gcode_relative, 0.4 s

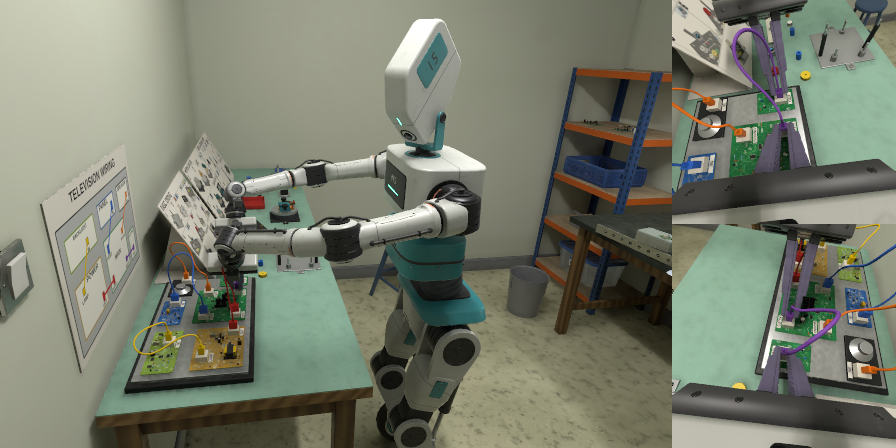R 604 -90 914, -3 58 -81, 100 4 -1, 13. L 603 6 915, 1 -60 -80, -100 -1 -1, 13. Base. Camera 499 1168 1565, -15 -92 -37, -99 15 2

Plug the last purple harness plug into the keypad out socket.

T1 G91 G1 X0.0 Y1.2 Z-0.4 A0.0 B0.0 C0.0 S0.0
T2 G91 G1 X0.3 Y-0.6 Z-1.4 A0.1 B0.4 C-0.1 S0.0
